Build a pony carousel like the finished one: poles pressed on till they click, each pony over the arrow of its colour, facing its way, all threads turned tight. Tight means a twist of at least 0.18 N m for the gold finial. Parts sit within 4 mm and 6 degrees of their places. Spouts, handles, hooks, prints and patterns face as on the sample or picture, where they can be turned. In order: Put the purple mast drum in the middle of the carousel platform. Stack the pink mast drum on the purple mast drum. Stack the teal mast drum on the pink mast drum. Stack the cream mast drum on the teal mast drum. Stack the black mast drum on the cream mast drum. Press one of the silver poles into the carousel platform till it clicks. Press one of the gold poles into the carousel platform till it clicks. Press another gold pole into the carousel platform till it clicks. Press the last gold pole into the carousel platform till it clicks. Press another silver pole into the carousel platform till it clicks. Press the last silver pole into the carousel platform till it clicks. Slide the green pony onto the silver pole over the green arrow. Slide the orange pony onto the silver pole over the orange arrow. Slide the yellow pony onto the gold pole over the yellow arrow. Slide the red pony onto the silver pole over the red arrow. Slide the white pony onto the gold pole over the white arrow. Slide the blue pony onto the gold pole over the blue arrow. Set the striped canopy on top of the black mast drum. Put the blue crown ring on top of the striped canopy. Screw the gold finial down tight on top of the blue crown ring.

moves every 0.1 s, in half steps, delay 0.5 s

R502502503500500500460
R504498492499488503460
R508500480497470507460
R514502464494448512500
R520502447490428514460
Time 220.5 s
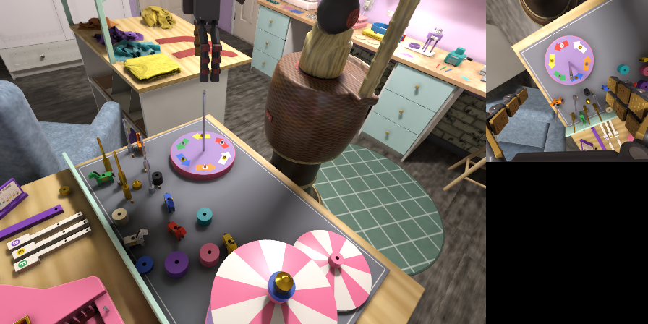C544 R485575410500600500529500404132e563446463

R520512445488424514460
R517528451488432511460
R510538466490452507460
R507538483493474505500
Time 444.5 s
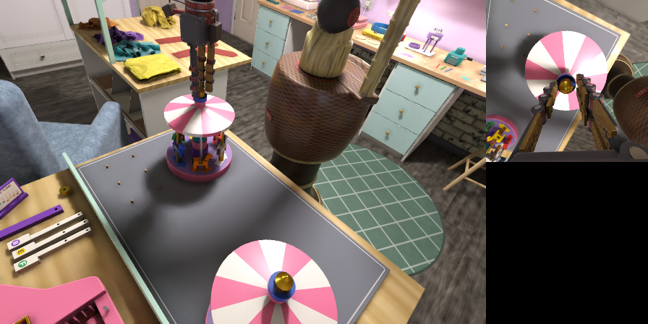C544 R484586406500600500539500592035e557452457

hold
R503500505500500500500
hold
hold
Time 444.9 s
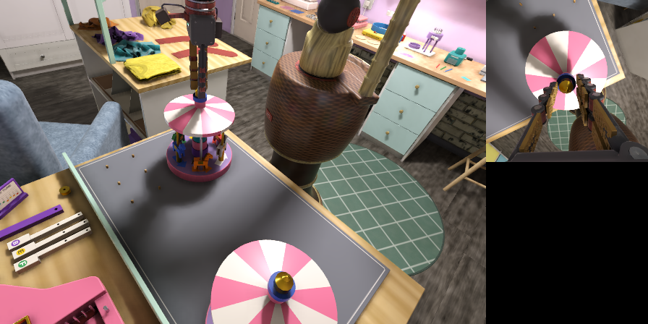C544 R483585406500600500474500597035e557452458

R503500505500534500500
R502502503500568500500
R502504503500592500500
R503504505500604500500
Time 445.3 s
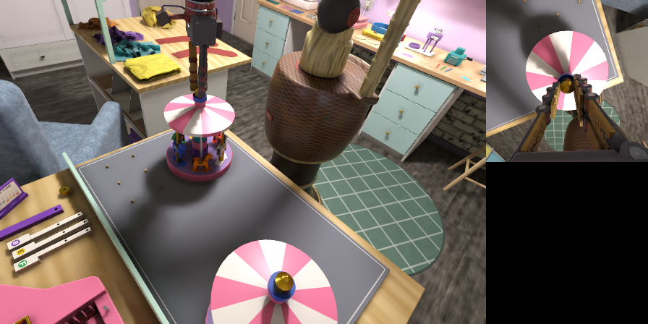C544 R484586406500600500467500595024e557452457

R502506506500608500500
R502506506500608500500
R503506505500608500500
R505506507500608500500
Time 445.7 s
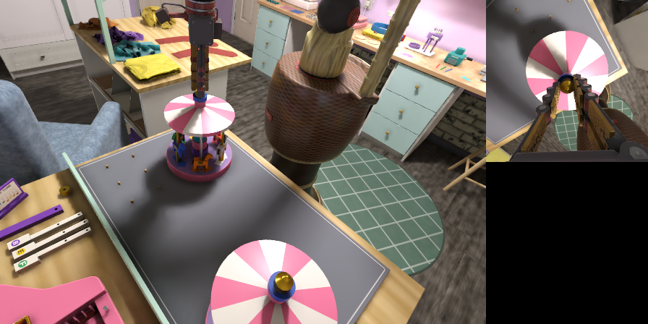C544 R484586406500600500490500600024e557452458

R505506507500610500500
R505506507500610500500
R505508507500608500500
R505506507500608500500
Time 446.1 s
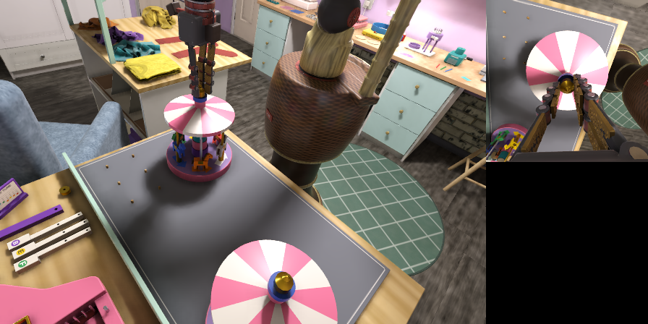C544 R483586406500600500563500578024e557452457

R505506507502610499500
R506506505502610499500
R506506505500608500500
R506506505500608500500
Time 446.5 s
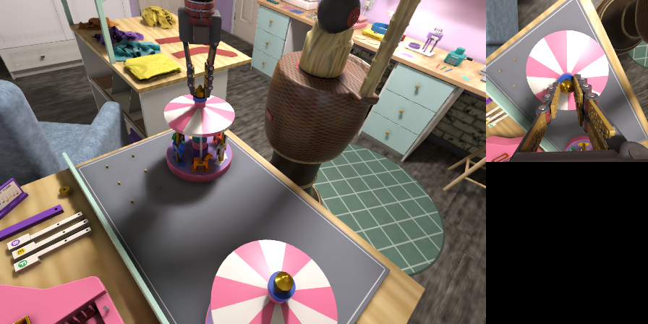C544 R483586406500600499600500510024e557452457

R506506505502610499500
R506506505502610499500
R506506505500608500500
R505506504500608500500
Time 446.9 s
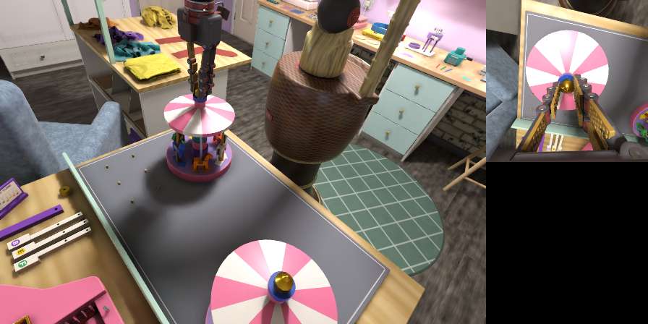C544 R483586406500600499576500436024e557452457

R505506504500610500500
R505506504500610500500
R505506504499608498500
R505506504500608500500
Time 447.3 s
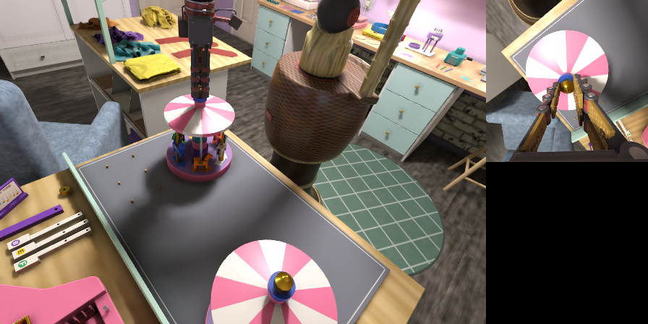C544 R483586406499600500517500401024e557452457

R504506502500610500500
R504504502500604500500
R504504502500580500500
R502504503500554500500
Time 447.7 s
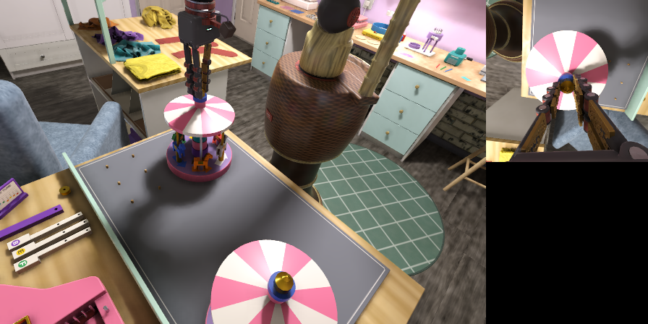C544 R483586406499600500441499419024e557452457

R502502503500540500500
R502502503500536500500
R502502503500536500500
R502502503500540500500
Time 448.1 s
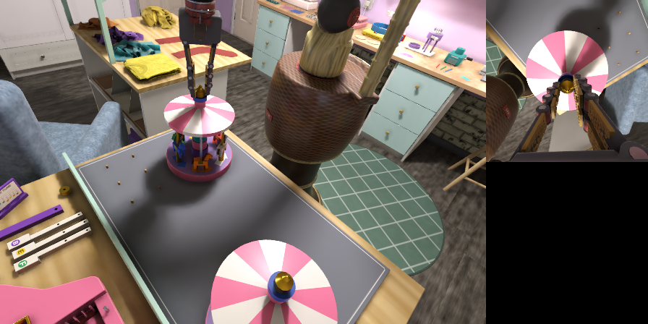C544 R483586406500600500401500485024e557452457

R502500503500554500500
R502500503500562500500
R502500503500544500500
hold
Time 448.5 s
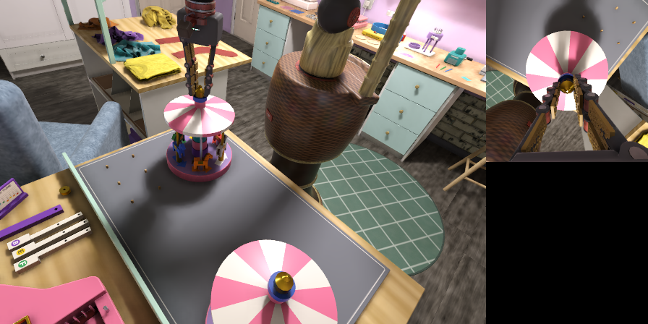C544 R483586406500600500404500527024e557452457

hold
hold
R502498503500500500511
hold
